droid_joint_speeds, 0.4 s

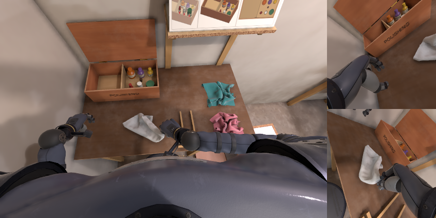R joints 13 39 -79 121 -12 -58 53, 279 -36 93, 4 2 -100, 80 59 5, 0, tips 18 48 124, 26 54 127, 5 39 119, -10 42 56, -22 41 51. L joints -30 15 17 123 26 -60 -7, 340 338 132, 0 0 -100, -100 1 0, 41, tips 15 -19 124, 24 -75 126, 6 -75 125, -10 -40 66, -21 -39 59. Torso joints 893. Base. Head -6 66. Camera 109 -6 781, 41 -4 -91, -10 -100 0

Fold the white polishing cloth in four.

[0.23, -0.05, 0.08, 0.28, 0.28, -0.25, -0.18, 1.00, 0.000, 0.000, 0.000, 0.000, 0.000, 0.000, 0.000, 0.000, 0.000, 0.000, 0.000, 0.000, 0.000, 0.000, 0.000, 0.00, 0.00, 0.00, 0.01, 0.00, -0.01, 0.00, 0.57, 0.000, 0.000, 0.000, 0.000, 0.000, 0.000, 0.000, 0.000, 0.000, 0.000, 0.000, 0.000, 0.000, 0.000, 0.000, -0.002, 0.000, 0.000, 0.000, 0.00, 0.00]
